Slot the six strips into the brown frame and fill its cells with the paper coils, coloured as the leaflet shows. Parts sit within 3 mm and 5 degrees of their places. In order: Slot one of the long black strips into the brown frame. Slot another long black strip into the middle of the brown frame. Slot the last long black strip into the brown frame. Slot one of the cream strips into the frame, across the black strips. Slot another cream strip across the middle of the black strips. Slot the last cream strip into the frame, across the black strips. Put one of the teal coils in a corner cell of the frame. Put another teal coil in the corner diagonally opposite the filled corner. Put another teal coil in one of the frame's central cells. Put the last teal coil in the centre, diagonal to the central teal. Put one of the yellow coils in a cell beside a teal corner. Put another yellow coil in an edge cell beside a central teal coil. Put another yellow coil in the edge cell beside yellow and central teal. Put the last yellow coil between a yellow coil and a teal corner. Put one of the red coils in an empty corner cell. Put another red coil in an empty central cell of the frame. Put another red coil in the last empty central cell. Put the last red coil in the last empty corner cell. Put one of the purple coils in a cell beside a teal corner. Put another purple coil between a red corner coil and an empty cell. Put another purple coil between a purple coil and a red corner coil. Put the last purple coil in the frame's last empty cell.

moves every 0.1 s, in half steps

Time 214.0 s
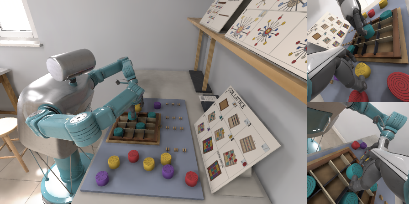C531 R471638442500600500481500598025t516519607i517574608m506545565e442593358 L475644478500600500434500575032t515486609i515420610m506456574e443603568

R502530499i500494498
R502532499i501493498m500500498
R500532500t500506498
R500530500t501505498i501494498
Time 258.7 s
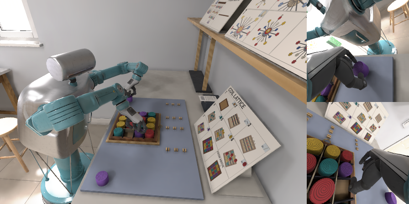C531 R479639407500600500586500449032t516514609i516580610m506543570e430576353 L459641501500600500575500566024t516480606i516425607m507457568e442612570

R475496449500440500500m500501504e426530405 L518444430m500500497
R475500449500440500500 L525466411
R475500449500440500500m500500501e424564412 L527486404t501494499m500499498e557480423
R475502449500440500500e424576423 L528500400e552484418
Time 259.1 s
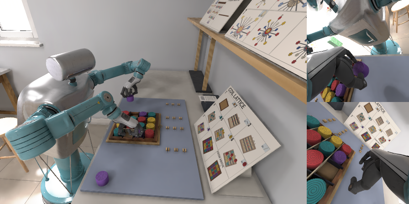C531 R473638397501600500600499490033t516514609i515580610m506544574e414586334 L463633484500600500575500566024t516480606i517425608m507456565e454607556

R475502449500440502500 L528502400e547488412
R475498449500440500500 L526502397m500499499e542492407
R475498449500440500500 L527506404e533492411
R475500449500440500500 L522516423
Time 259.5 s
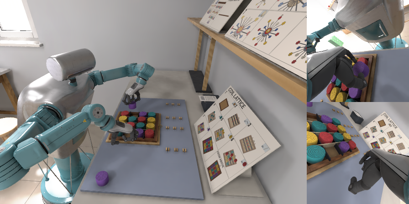C531 R468638386500600501594500533032t516514609i515580610m506543574e397599322 L469633463499600501575500566025t517480607i517425608m506455563e463605537

R475500451498440500500 L515522446499502498500
R476502451498440500500 L508518473
R477502449498440500500
R475500449500440502500 L500500500
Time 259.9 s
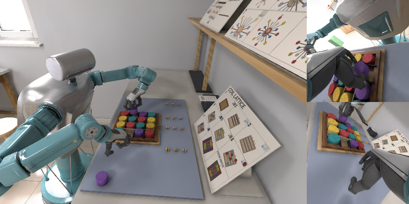C531 R463638375501600500572499570033t516514609i515580610m506543574e388606319 L471637455500600500576500565025t517480607i517425608m506455563e465606530

R475500449500438502500
R475500449498438500500
R475500449498440500500
R475502451498440501500 L500500500
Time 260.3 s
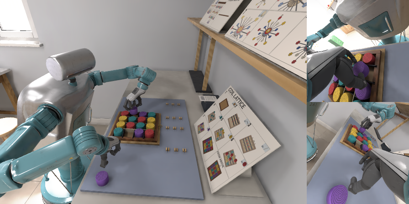C531 R457638364501600501535499594033t516514609i515580610m506543574e387608319 L471637455500600500576500565025t517480607i517425608m506455563e464606531

R476502451498440501500
R476508451498438501500
R476514451498440501500
R480524461498448500500
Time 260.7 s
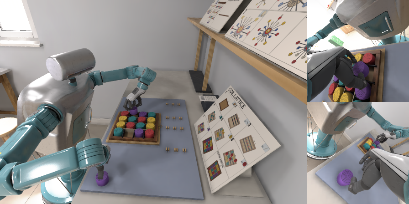C531 R452640354500600501492499600033t516514609i515580610m506543574e391608320 L471637455500600500576500565025t517480607i517425608m506455563e464606531

R487532474498460500500e514496501
R494524488498476501500e512492501
hold
hold
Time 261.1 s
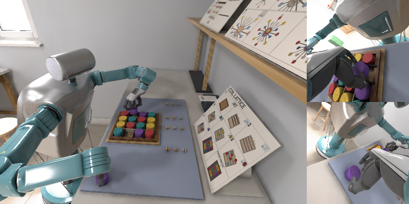C531 R451644351500600501473499596033t516514609i515580610m506543574e393607320 L471637455500600500576500565025t517480607i517425608m506455563e465607531

hold
R500504498498500500500 L500508500503500503500
R503508497 L502518500507500506500
R503512497 L502526500
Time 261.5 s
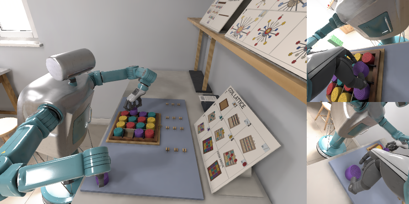C531 R451645350500600500473500596033t516514609i515580610m506543574e393607320 L471638456498600502576500565025t517480607i517425608m506455563e465607529

R500512500 L502530500
R500510500 L500532502
R500510500 L500530500
L500520500e499504504
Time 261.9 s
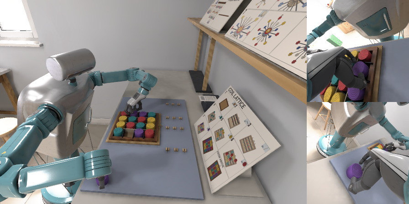C531 R451647350500600500473500596033t516514609i515580610m506543574e393608320 L472645456498600503576500565025t517480607i517425608m506455563e465611530

hold
hold
hold
R502500500500498500500t500503498i500497498 Lt499496499i500504499
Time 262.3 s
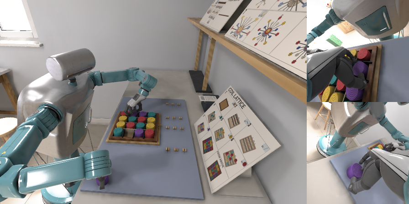C531 R451647350500600500473500596033t516514609i515580610m506543574e393608320 L472646456498600503576500565025t517480607i517426607m506455563e465610530

Rt501508498i501491498 L500500500500502500500t500499500i500501500
R500500500500498500500t500503500i500499500 Lt500501500i500499500
R500500500t500503499i500498499m500500499 Lt499501500
Ri501498498m500500497 Lt499502501i500498500
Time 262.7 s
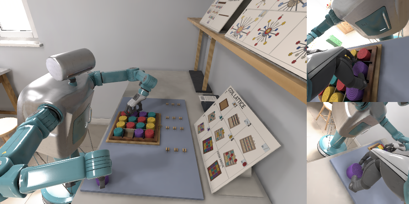C531 R451647350500600500471500596026t516519608i516576608m506543574e393607320 L472646456498600503576500565026t516481607i516425608m506455563e465610530

Rt500503498i501495498 L500496500500498500500t500503501i500497500m500500501
Rt500503499m500500497 L500472500500488500500t500504502i499496502m500501505
R500496502m500500497 L500444500500474500500m500502507
R501472504500498500500t500504499m500500497 L500432500500460500500t499502501m500501507
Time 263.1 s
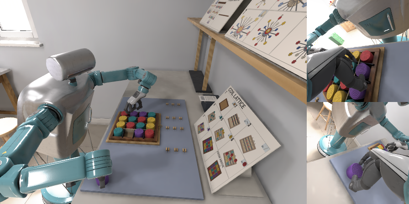C531 R451647350500600500471500596025t516519607i517575607m506543570e393607320 L472640456497600503570500572031t516485609i516421609m506456568e464608532

R503444513500496500500t501505499i501496499m500500497 L501432502498450500500m500500505e486456536
R512434538500490500500t501506499i501495499m500500497 L503432507498446500500t500501500m500500504e480452543
R518442564500486500500 L505434514500444500500t500501500
R524464584500484500500i500494499m500500497 L512446529500444500500
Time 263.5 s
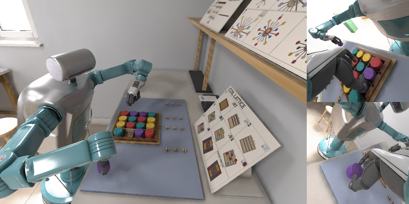C531 R453635358500600500465500594024t517520607i517575608m506544566e399603322 L472626457497600502538499593032t516486609i515420610m506457574e460598540

R526484592500482500500e556470523 L516462545499444498500
R527496597500482500500e561470529 L522480556499444498500
R526500599500484500500i501494498m500501499e563474531 L522492563500444500500
R527504597502484500500e566480536 L524500565500444500500
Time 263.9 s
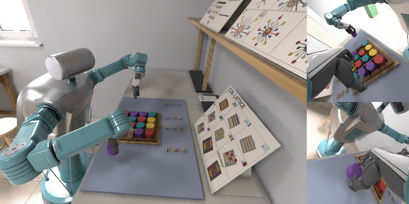C531 R459633378500600499454501589024t517520607i516575608m506544564e412597328 L476620468498600500498500600033t515486609i515420610m506457574e452594554

R529500597502482500500e568478545 L526500564500444498500
R527498597500482500500e568476553 L524498563500444498500
R527500597500484500500e565482556 L524498565500444498500
R527504595502484499500e564488560 L524500563500444498500
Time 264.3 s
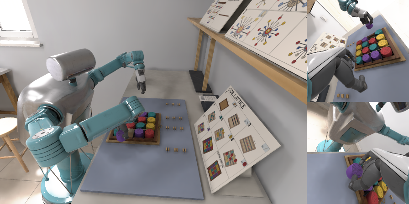C531 R464633399499600499443501582025t517520607i516575608m506544563e426592339 L481620482499600499457500590033t515486609i515420610m506457574e443594565

R526506592502484499500e561492564 L524502563502446500500
R520516572500486500500e545498552 L524500563502446500500
R515522549500490500500 L524500563500446498500
R507516524 L520498556500454498500
